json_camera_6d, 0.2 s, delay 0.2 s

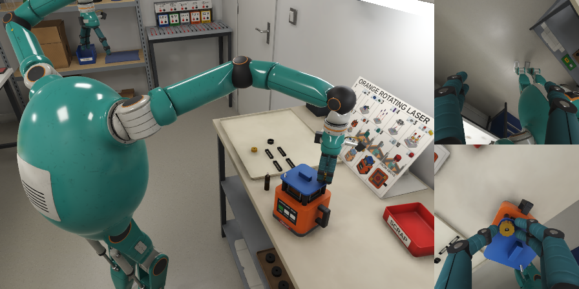R 313 85 919, 3 84 55, -40 51 -76, 27, tips 0 -23 145, 12 22 146, -12 22 146. L -497 -394 1315, 3 83 55, 82 29 -49, 126, tips 0 75 145, 12 -74 147, -12 -74 147. Base. Camera 772, -3 -83 -55
{"right": {"position": [0.313, 0.085, 0.919], "rotation": [0.916, 0.195, -0.351, -0.400, 0.513, -0.759], "gripper": 0.027, "thumb": [0.000, -0.023, 0.145], "index": [0.012, 0.022, 0.146], "middle": [-0.012, 0.022, 0.146]}, "left": {"position": [-0.497, -0.394, 1.315], "rotation": [0.572, -0.469, 0.674, 0.820, 0.292, -0.492], "gripper": 0.126, "thumb": [0.000, 0.075, 0.145], "index": [0.012, -0.074, 0.147], "middle": [-0.012, -0.074, 0.147]}, "base": [0.000, 0.000, 0.000]}

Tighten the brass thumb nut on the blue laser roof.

{"right": {"position": [0.312, 0.085, 0.919], "rotation": [0.940, -0.216, 0.264, 0.339, 0.506, -0.793], "gripper": 0.018, "thumb": [0.000, -0.018, 0.145], "index": [0.012, 0.016, 0.146], "middle": [-0.012, 0.016, 0.146]}, "left": {"position": [-0.497, -0.394, 1.314], "rotation": [0.572, -0.469, 0.673, 0.820, 0.292, -0.492], "gripper": 0.126, "thumb": [0.000, 0.075, 0.145], "index": [0.012, -0.074, 0.147], "middle": [-0.012, -0.074, 0.147]}, "base": [0.000, 0.000, 0.000]}
